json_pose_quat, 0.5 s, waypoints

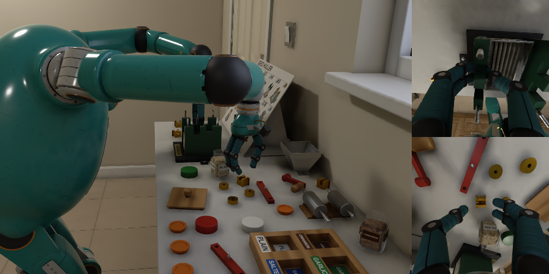R 455 -281 878, -1 0 -100, -99 -15 1, 43, tips 0 -31 145, 12 30 147, -12 29 146. L 478 39 899, 0 3 -100, -35 -94 -3, 9, tips 0 13 145, 12 -13 146, -12 -13 146. Base. Camera -103 -1102 1284, 45 84 -32, 89 -46 2
{"right": {"position": [0.455, -0.281, 0.878], "rotation": [0.003, 0.759, -0.651, -0.002], "gripper": 0.043, "thumb": [0.000, -0.031, 0.145], "index": [0.012, 0.030, 0.147], "middle": [-0.012, 0.029, 0.146]}, "left": {"position": [0.478, 0.039, 0.899], "rotation": [0.013, -0.984, 0.177, 0.000], "gripper": 0.009, "thumb": [0.000, 0.013, 0.145], "index": [0.012, -0.013, 0.146], "middle": [-0.012, -0.013, 0.146]}, "base": [0.000, 0.000, 0.000]}

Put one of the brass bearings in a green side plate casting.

{"right": {"position": [0.455, -0.279, 0.868], "rotation": [0.003, 0.753, -0.658, -0.002]}, "left": {"position": [0.478, 0.039, 0.898], "rotation": [0.013, -0.984, 0.176, 0.000], "gripper": 0.000, "thumb": [0.000, -0.015, 0.129], "index": [0.012, 0.012, 0.134], "middle": [-0.012, 0.013, 0.132]}}
